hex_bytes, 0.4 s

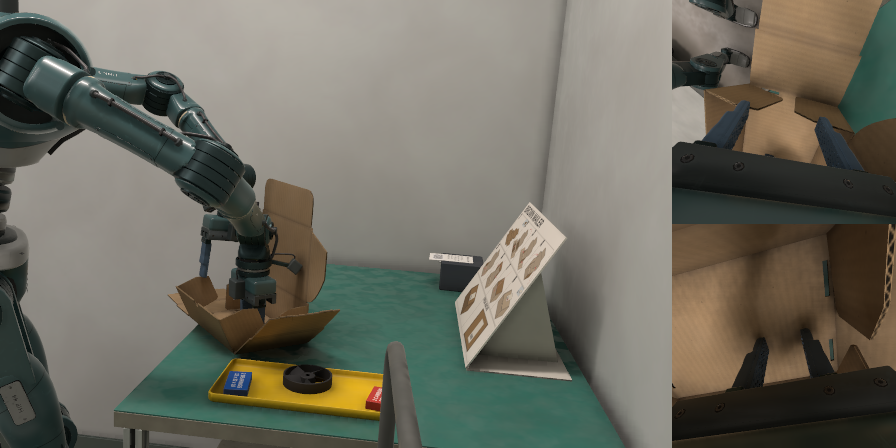R -138 476 1300, 1 100 1, 54 0 -84, 40. L -221 398 1452, -11 99 -7, 84 13 53, 79. Base. Camera 1251, 1 19 98, 100 -6 0

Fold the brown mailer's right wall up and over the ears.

80581153C8118037FFA3B7AE8A27EE6197F88164E4800800800
